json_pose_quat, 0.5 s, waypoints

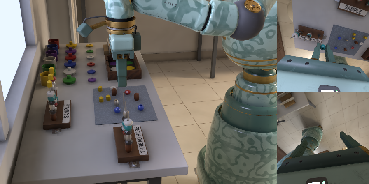R 334 -307 276, 0 0 -100, 0 -100 0, 110. L 524 506 149, 1 0 -100, 12 -99 1, 17. Camera 501 1329 520, -2 -90 -44, -100 2 -1
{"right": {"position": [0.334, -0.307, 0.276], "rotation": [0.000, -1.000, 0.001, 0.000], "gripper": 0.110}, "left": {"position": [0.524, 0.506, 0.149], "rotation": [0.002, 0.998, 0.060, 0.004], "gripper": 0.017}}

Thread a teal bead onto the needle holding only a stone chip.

{"left": {"position": [0.521, 0.526, 0.143], "rotation": [0.001, 0.998, 0.059, 0.003], "gripper": 0.000}}
